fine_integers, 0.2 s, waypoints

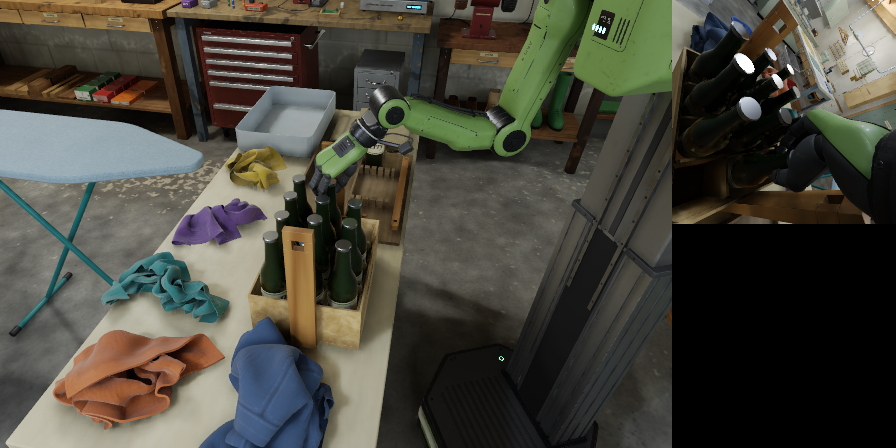R 532 -194 215, 13 -32 -94, 93 36 0, 21, tips 16 28 124, 23 64 125, 6 64 125, -10 43 56. Base. Camera 715 622 773, -19 -77 -61, -97 23 1
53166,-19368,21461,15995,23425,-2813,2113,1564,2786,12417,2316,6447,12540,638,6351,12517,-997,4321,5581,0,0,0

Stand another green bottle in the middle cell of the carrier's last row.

53173,-19389,21355,16009,23409,-2862,775,1664,2786,12417,2316,6347,12540,638,6251,12517,-996,4329,5583,-2,0,1
